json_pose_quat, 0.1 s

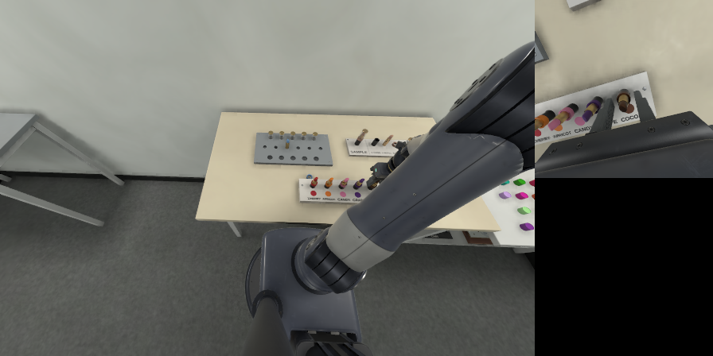R 349 -248 62, 10 0 -100, 0 -100 0, 38. Base. Camera 7 155 664, 50 2 -87, 4 -100 0
{"arm": {"position": [0.349, -0.248, 0.062], "rotation": [0.002, 0.999, -0.001, 0.049], "gripper": 0.038}, "base": [0.000, 0.000, 0.000]}

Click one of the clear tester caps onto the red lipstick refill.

{"arm": {"position": [0.349, -0.247, 0.097], "rotation": [0.002, 0.999, -0.001, 0.044]}}
